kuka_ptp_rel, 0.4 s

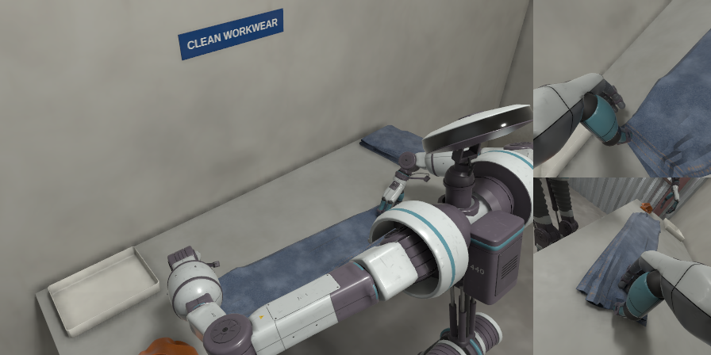R joints 50 68 -63 91 112 -61 -87, 534 -404 824, 0 1 -100, -2 100 1, 34, tips 22 31 153, 30 86 155, 6 84 155. L joints 53 78 -58 94 89 -39 -15, 638 531 939, 1 0 -100, -91 41 -1, 50, tips 21 -22 153, 30 -93 155, 6 -93 154. Torso joints 550. Base. Camera -425 934 2176, 67 -46 -58, -59 -80 -4

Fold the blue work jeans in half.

R: GRIP(10.4)
R: SET_thumb({thumb_x 0.1, thumb_y 2.6, thumb_z 0.2})
R: SET_index({index_x 0.0, index_y -2.9, index_z -0.4})
R: SET_middle({middle_x 0.0, middle_y -6.0, middle_z -0.3})
L: GRIP(50.1)
